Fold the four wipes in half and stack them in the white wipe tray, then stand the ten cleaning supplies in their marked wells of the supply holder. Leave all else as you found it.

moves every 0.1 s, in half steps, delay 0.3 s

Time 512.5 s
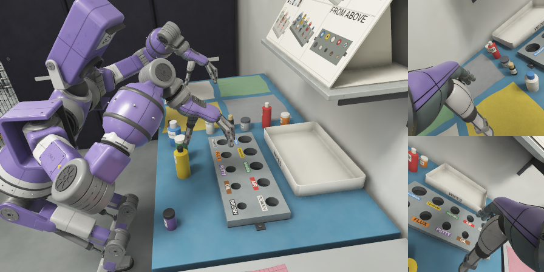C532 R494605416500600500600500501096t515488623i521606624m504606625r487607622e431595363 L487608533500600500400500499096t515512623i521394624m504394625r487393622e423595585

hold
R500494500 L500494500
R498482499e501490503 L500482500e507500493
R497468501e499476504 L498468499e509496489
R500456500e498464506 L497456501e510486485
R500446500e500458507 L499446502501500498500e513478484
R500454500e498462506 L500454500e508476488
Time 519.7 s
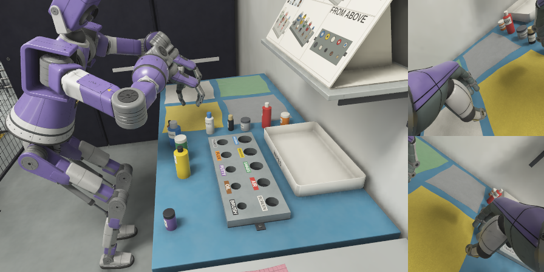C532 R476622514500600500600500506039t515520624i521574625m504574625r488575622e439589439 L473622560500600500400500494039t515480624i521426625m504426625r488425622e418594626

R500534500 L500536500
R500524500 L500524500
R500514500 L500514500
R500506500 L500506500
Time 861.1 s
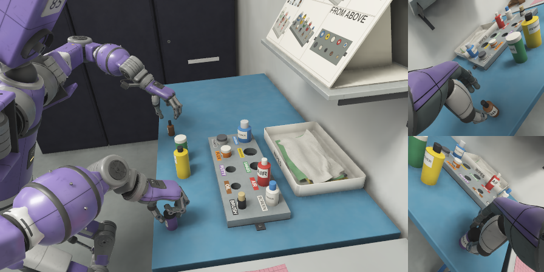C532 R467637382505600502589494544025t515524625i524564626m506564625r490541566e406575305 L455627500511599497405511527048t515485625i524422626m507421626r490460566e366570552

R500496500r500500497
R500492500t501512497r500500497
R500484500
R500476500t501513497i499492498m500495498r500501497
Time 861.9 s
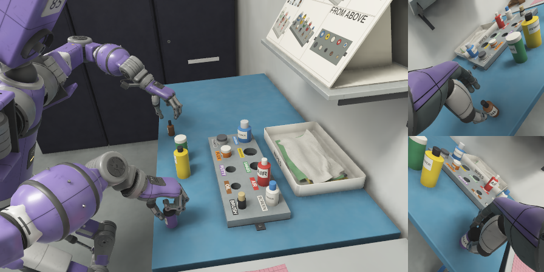C532 R467634382505600502589494544024t515525624i524564626m506564625r490541558e406574305 L455627500511599497405511527048t515485625i524422626m507421626r490460566e366570552

R540474541t502514497
R547478548e566498531
R547484548503500499500i498491498
R544490546
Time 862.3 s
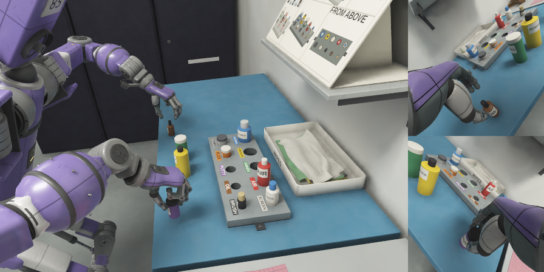C532 R471628385505600502589494544024t515525624i525564626m506563625r490542556e410574307 L455627500511599497405511527048t515485625i524422626m507421626r490460566e366570552

R540496545500498500500
R540496545
R540496545
R540496548
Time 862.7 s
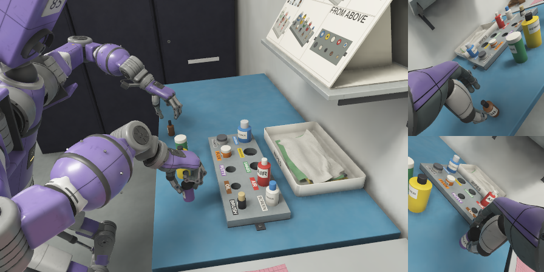C532 R480624395505600503589494544024t515525624i524564626m506563625r490543556e423575314 L455627500511599497405511527048t515485625i524422626m507421626r490460566e366570552

R540498548501498498500
R540498548
R540498548500498500500
R538498547500498500500
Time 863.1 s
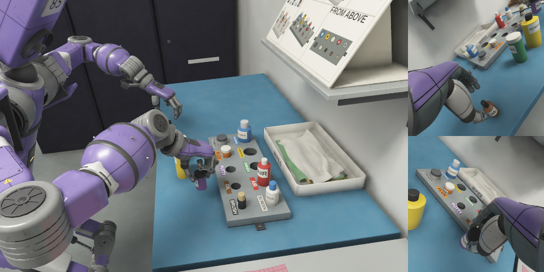C532 R489624405505600503589494545024t515525624i524564626m506563625r490543556e434576323 L455627500511599497405511527048t515485625i524422626m507421626r490460566e366570552

R537498549
R537500546501498498500
R536500543
R534502539
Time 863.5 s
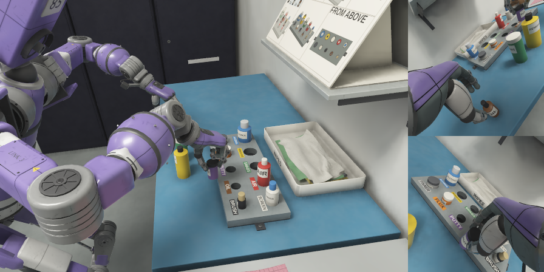C532 R497623415505600503588495547024t515525624i524564626m506563625r490543556e442577333 L455627500511599497405511527048t515485625i524422626m507421626r490460566e366570552

R528506533
R523514527
R517518521
R514518514
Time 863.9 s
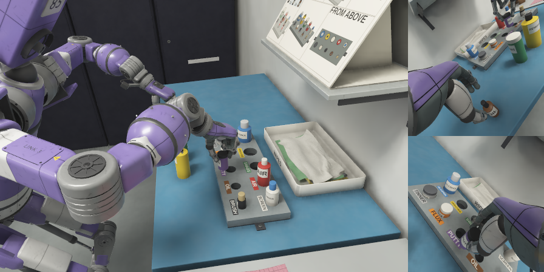C532 R504623424505600503588494547024t515525624i524564626m506563625r490543556e448577343 L455627500511599497405511527048t515485625i524422626m507421626r490460566e366570552

R511512509
R506506506
R502502504
hold
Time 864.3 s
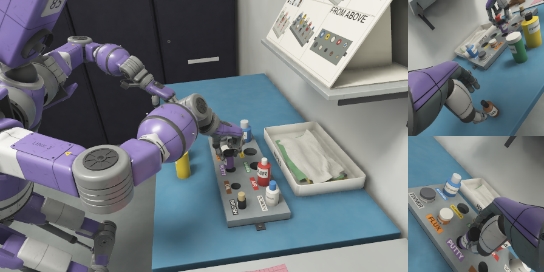C532 R509627429505600503588494547024t515525624i524564626m506563625r490543556e450579349 L455627500511599497405511527048t515485625i524422626m507421626r490460566e366570552

hold
hold
R501504498502500501500
R502510497503500502500
R502512497503500502500
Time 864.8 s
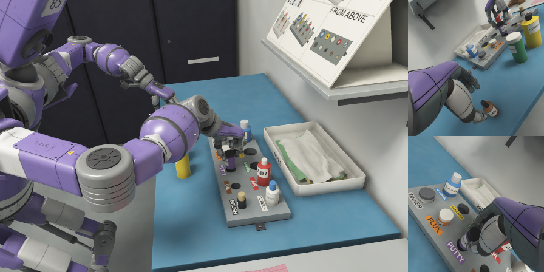C532 R510628430505600503588494547024t515525624i524564626m506563625r490543556e451579350 L455627500511599497405511527048t515485625i524422626m507421626r490460566e366570552

R501512498
R500510500502500501500
R500510500
R500512500
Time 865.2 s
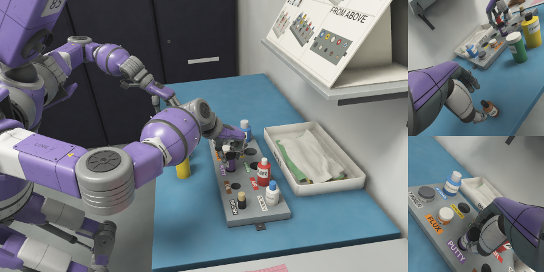C532 R510630430504600505588494547024t515525624i524564626m506563625r490543556e450580349 L455627500511599497405511527048t515485625i524422626m507421626r490460566e366570552

R500512500
R500512500
R500512500
R500512500
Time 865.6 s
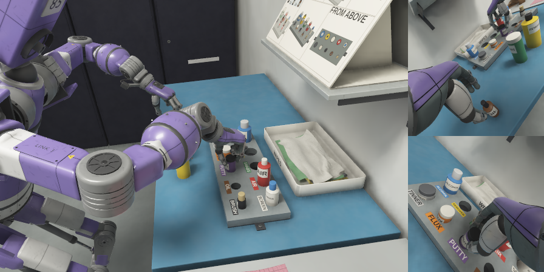C532 R510632430504600506588494547024t515525624i524564626m506563625r490543556e450582349 L455627500511599497405511527048t515485625i524422626m507421626r490460566e366570552

R500512500
R500512500
R500512500
R500510500
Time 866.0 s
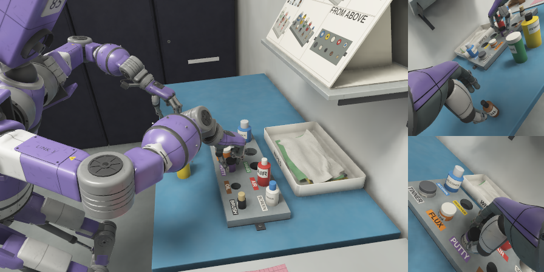C532 R510635430504600506588494547024t515525624i524564626m506563625r490543556e450583349 L455627500511599497405511527048t515485625i524422626m507421626r490460566e366570552

R500500500i499491497m499495499
hold
hold
hold
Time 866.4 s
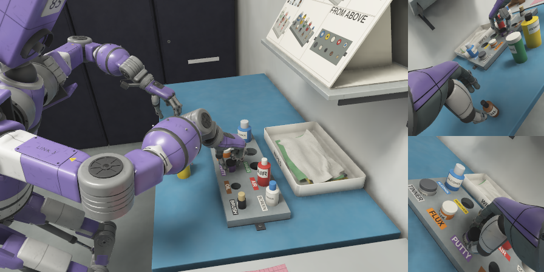C532 R510636430504600506588494547023t515525624i524563626m506563625r490543556e450584350 L455627500511599497405511527048t515485625i524422626m507421626r490460566e366570552

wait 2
Rt502514497m500496498
Rt501507499i499496499m500498499
Rt500499500i500501500m500501500
hold
Rt500498500i500502500m500502500
Rt500498500i500502500m500502500
Rt500497500i500503500m500504500
Rt500492500i500511500m500511500r500499504
Rt500494500i499510499m500511500r500499505
Rt500497500r500499505
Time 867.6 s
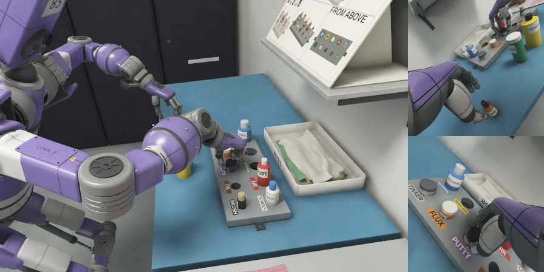C532 R510636430504600506588494547028t515522625i525566626m506565625r490543556e450584350 L455627500511599497405511527048t515485625i524422626m507421626r490460566e366570552

Rm501503500r500499505
Rt500501500r500499505
hold
hold
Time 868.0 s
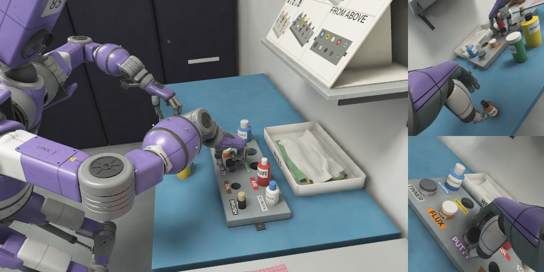C532 R510636430504600506588494547045t515516625i524576625m506576625r490541561e450584350 L455627500511599497405511527048t515485625i524422626m507421626r490460566e366570552

R500496500
R500490500
R500482500
R500476500
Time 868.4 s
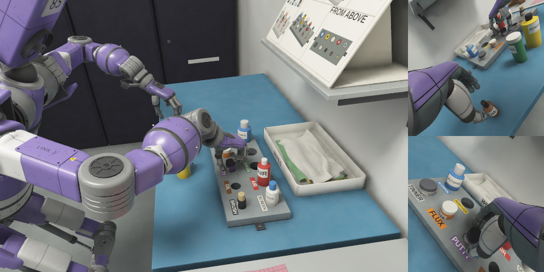C532 R510636430504600506588494547045t515517625i524577625m507576625r490540566e450584350 L455627500511599497405511527048t515485625i524422626m507421626r490460566e366570552

R500468500
R497458501500498500500
R489450502498498499500
R479446503496498499500
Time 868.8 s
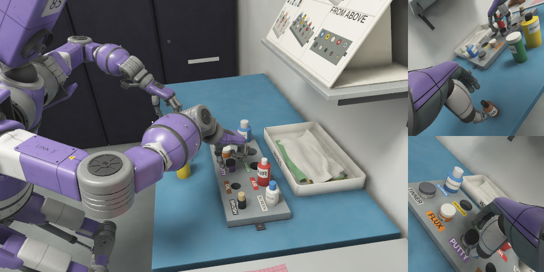C532 R510633430504600506588494547045t515517625i524577625m507576625r490540566e450582349 L455627500511599497405511527048t515485625i524422626m507421626r490460566e366570552

R471448505496496499500
R465456503496494499500
R459464504498494499500
R456476505500494500500
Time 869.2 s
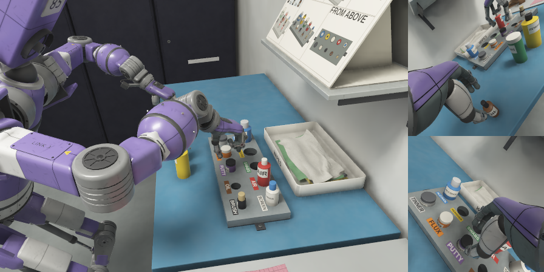C532 R508623430504600505587494548045t515517625i524577625m507576625r490540566e450577348 L455627500511599497405511527048t515485625i524422626m507421626r490460566e366570552

R450482507500494500500
R446486510499494502500
R441490509499492502500
R440492511500492500500
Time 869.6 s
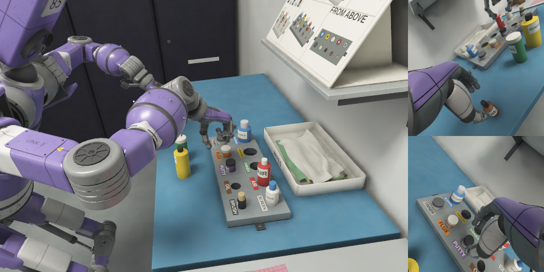C532 R501615431505600503586494551045t515517625i524577625m507576625r490541566e449573346 L455627500511599497405511527048t515485625i524422626m507421626r490460566e366570552

R441494509500494500500
R442498507500494500500
R442508507
R445520507499496502500
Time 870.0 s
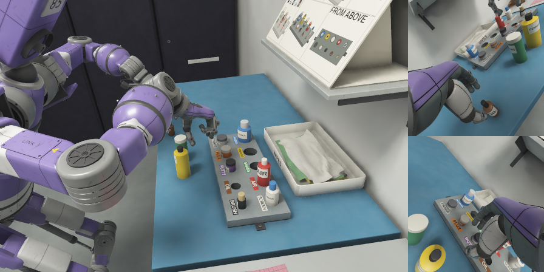C532 R489613432505600503583494556045t515517625i524577625m507576625r490541566e448573343 L455627500511599497405511527048t515485625i524422626m507421626r490460566e366570552

R460530507
R478534505
R492532502
R498528499
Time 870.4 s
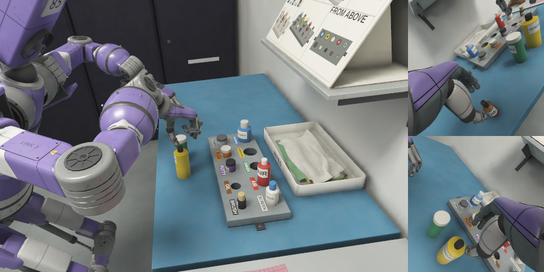C532 R475614434505600503580494559045t515517625i524577625m507576625r490541566e448574342 L455627500511599497405511527048t515485625i524422626m507421626r490460566e366570552

R500520500
R500514500
hold
hold
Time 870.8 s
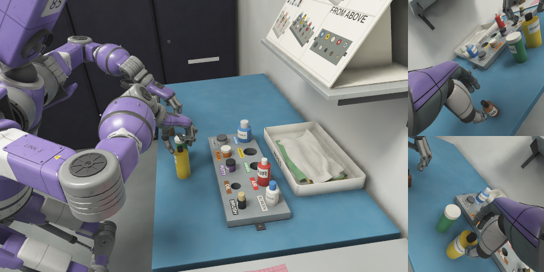C532 R472620435505600503580495560045t515517625i524577625m507576625r490541566e448577343 L455627500511599497405511527048t515485625i524422626m507421626r490460566e366570552

hold
R501500498t500506500i500495500m500495500
hold
R499500497m500495500
R498500499502500501500t500505500i500496500m500494500
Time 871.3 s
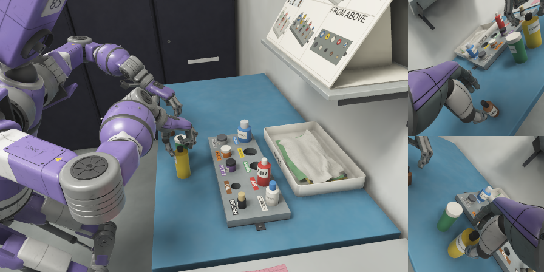C532 R472622435504600503580495560045t515517625i524577625m507576625r490541566e447578342 L455627500511599497405511527048t515485625i524422626m507421626r490460566e366570552

Rt500504500i500496500m500495500
Rt500505500i500496500m500494500
Rt500505500i500496500m500494500
Rt500505500i500496500m500494500
